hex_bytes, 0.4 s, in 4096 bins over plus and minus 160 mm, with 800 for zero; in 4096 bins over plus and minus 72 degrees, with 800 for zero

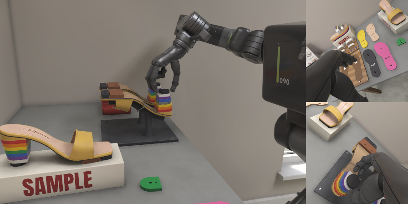R 38 178 811, -2 100 -1, -95 -2 -31, 43, tips 15 18 124, 23 76 125, 6 76 125, -10 41 66, -21 39 58. L 272 27 382, 0 100 0, 94 0 33, 96, tips 15 12 123, 21 -106 124, 4 -106 125, -13 -107 122, -28 -104 102. Base. Camera 343, 0 27 96, 100 -1 0

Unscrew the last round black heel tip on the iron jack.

8088068007FA7EBCDDAA38028438007FA7C27FA8077B57FA8008008008088018107FA7F8804800800800000800800800800800800800800800800800800800800800800800800
